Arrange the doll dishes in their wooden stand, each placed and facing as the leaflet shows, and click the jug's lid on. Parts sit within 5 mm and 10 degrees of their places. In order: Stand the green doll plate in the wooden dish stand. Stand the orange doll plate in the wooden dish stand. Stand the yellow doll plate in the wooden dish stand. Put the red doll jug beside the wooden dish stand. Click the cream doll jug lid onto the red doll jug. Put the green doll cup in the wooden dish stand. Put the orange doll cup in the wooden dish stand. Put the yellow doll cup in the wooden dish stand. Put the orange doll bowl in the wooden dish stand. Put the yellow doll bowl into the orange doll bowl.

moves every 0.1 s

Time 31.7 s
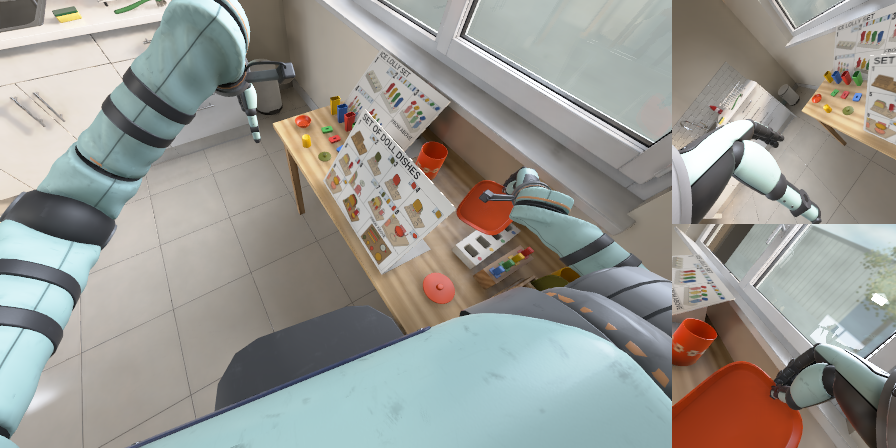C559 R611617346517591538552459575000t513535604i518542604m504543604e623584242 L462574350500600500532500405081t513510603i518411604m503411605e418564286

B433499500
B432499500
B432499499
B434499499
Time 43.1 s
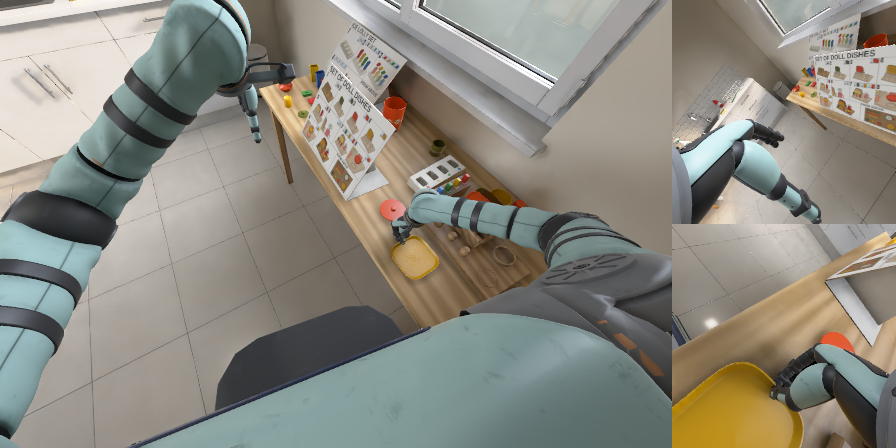C559 R558678339524589462452545575000t513534604i518542604m504542604e604589295 L462574351500600500532500405081t513510603i518411604m503411605e418564287

R499487499m500488493
R499481499t505534478i498478486
R500477499
R500477498
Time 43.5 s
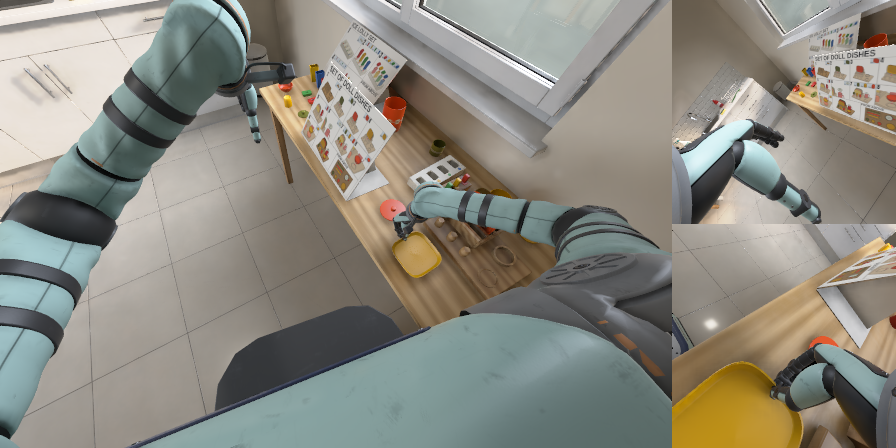C559 R558670339524589462452545575000t513535603i517542604m505542604e607585295 L462574351500600500532500405081t513510603i518411604m503411605e418564286

R500480499
R499487499
R499494499
hold
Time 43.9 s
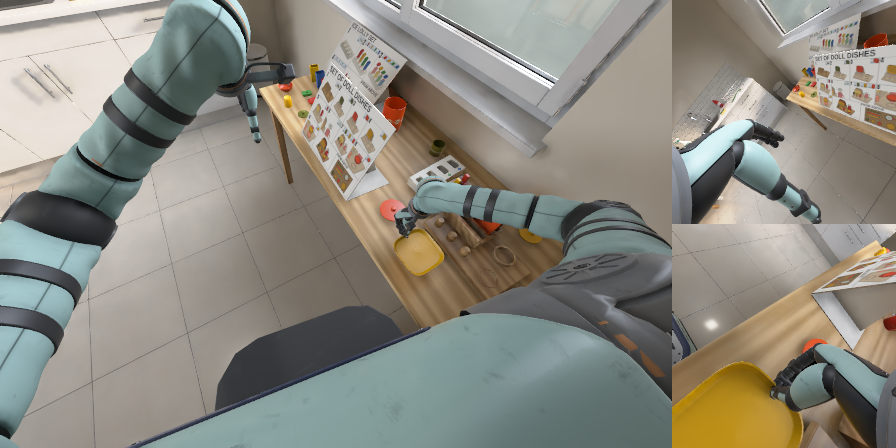C559 R558666339524589462452545575000t513535603i517542604m505542604e608582295 L462574351500600500532500405081t513510603i518411604m503411605e418564286

hold
hold
R505491500503504502500
R511483501507509504500
R517480501511513506500t505534479m500487492
